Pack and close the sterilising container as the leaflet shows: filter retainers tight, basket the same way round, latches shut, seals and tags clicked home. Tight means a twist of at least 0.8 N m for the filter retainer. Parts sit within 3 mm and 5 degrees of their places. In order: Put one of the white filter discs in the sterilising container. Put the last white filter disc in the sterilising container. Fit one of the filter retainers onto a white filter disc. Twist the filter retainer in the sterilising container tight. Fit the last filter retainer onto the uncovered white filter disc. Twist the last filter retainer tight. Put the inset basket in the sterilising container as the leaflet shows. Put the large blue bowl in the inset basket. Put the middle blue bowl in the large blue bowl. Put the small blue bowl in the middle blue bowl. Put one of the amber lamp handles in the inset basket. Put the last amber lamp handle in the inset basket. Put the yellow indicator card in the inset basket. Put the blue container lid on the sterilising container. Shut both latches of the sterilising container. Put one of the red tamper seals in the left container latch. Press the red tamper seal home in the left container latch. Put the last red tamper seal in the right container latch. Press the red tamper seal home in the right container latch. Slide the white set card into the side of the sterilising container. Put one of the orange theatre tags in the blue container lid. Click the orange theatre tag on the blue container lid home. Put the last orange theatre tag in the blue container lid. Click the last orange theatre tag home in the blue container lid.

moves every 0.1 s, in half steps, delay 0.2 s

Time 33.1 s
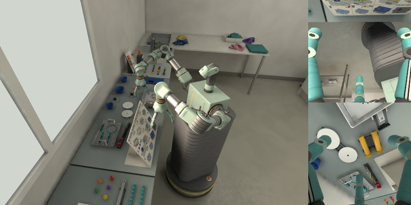C538 R474736579501600500545499411116t500434646i557533646m443533646e526657622 L514701458500600500464500593142t500582647i571459647m429459647e562659410

R411588539500374502500e434570469
R411584539500376502500e435570464
R420578534500386502500
R429568529500398502500
R446550522500420502500
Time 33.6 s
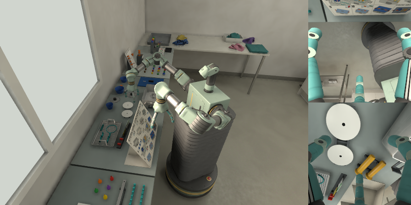C538 R453756588501600500599499486116t500434646i557533646m443533646e512671617 L514701458500600500464500593142t500582647i571459647m429459647e563659410

R463534515500442502500
R480518509500468502500
hold
R500498500500496502500
R502496498
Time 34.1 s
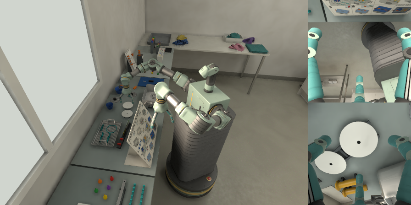C538 R441768593501600500591499541116t500434646i557533646m443533646e504681611 L514701458500600500464500593142t500582647i571459647m429459647e563659409

hold
R502498498
R504514499
R505534497
R505546497
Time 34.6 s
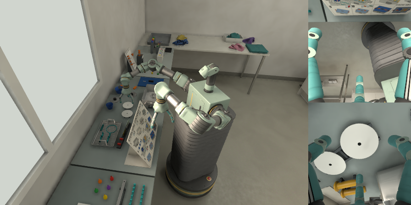C538 R441768593500600500590500543116t500434646i557533646m443533646e504681611 L514701458500600500464500593142t500582647i571459647m429459647e563659409

R503548496500498502500
R503546496e482516475
R505542497e476504460
R505536497500500500500e474494445
R504530499e475492441
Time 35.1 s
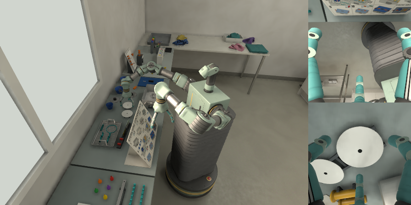C538 R441779593500600500590500544116t500434646i557533646m443533646e502686609 L514701458500600500464500593142t500582647i571459647m429459647e563659409

R502518500e479496452
hold
hold
hold
Ri500499501m500499501
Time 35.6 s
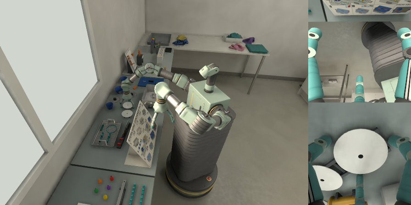C538 R441783593500600500590500544116t500434646i557534646m443534646e498683600 L515701458500600500464500593142t500582647i571459647m429459647e563659409

hold
R504500501i501499501m501499501
R504494501
hold
R504494501i501499500m501498500
Rm501499500
hold
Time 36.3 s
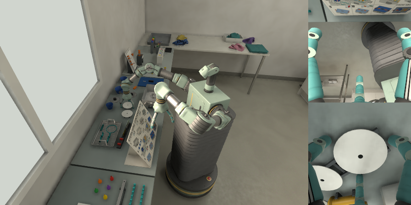C538 R441783593501600500590499544116t500434646i557533647m443533647e498683600 L514701458500600500464500593142t500582647i571459647m429459647e563659410

Rm500501500
Ri500501500
hold
Rt500506500i492496500m507496500
hold
Rm507496500
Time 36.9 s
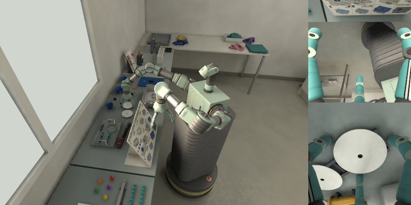C538 R441783593500600500590500544116t500434646i557533647m443533647e498682600 L514701458500600500464500593142t500582647i571459647m429459647e563659409

Ri496498500
hold
Rm501499500
hold
hold
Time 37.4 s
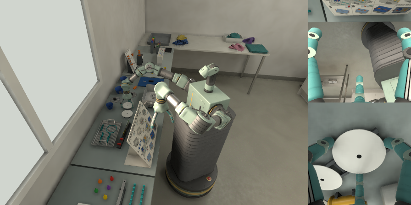C538 R441783593500600500590500544100t500440646i549528647m451529647e498682600 L514701458500600500464500593142t500582647i571459647m429459647e563659409

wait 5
Rt500504501
hold
hold
Rt500503500
Rt500504500
hold
Rt500504500
Ri501499499m501499500
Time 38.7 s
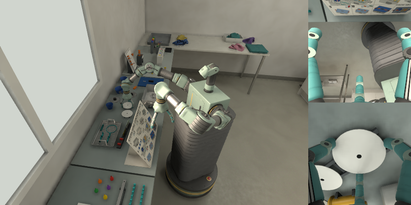C538 R441783593500600500590500544096t500445647i549529647m451528647e498682600 L514701458500600500464500593142t500582647i571459647m429459647e563659409

hold
Rt500503500m501498500
Ri500498500
Rt500503500i499498501m501497500
hold
R504494499
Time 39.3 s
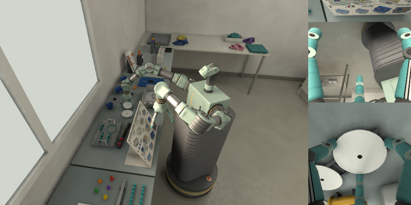C538 R441783593500600500590500544096t500446647i550528646m451529647e498682600 L514701458500600500464500593142t500582647i571459647m429459647e563659409

R504482499
R502468498
R502452498
R502444498
R504438499
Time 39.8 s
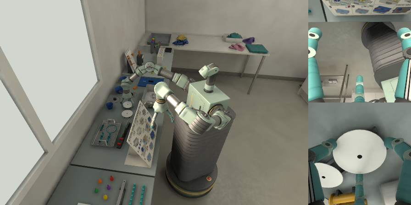C538 R441780593500600500590500544096t500446647i550528647m451528647e499681600 L514701458500600500464500593142t500582647i571459647m429459647e563659409

R504438499
R504446499
R504460501
R504476501
hold
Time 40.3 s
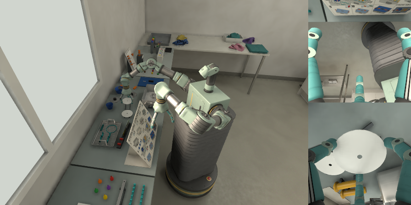C538 R441768593500600500590500544096t500446647i550528647m451528647e502673601 L514701458500600500464500593142t500582647i571459647m429459647e563659409

R502494498
hold
hold
R517484493500488500500
R532470487500474500500
R556446478500452500500
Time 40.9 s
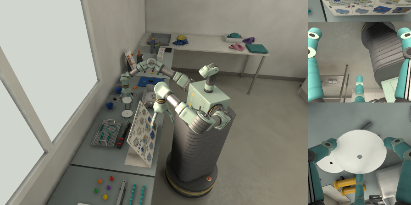C538 R441767593500600500590500544096t500446647i550528647m451528647e502672601 L514701458500600500464500593142t500582647i571459647m429459647e563659409

R574430469500434500500
R589416463500420500500
R597410461500412500500
R602406459500408500500e572444546
R602404459500406500500e572452544
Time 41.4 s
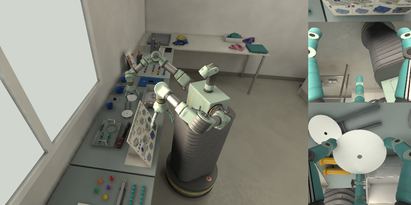C538 R454754587500600500563500578096t500446647i550528647m451528647e511660606 L514701458500600500464500593142t500582647i571459647m429459647e563659409

R600404457500406500500e569456537
R600404459500408498500
R600406457502408498500
R598408459502412498500
R589418463500420498500e551480522
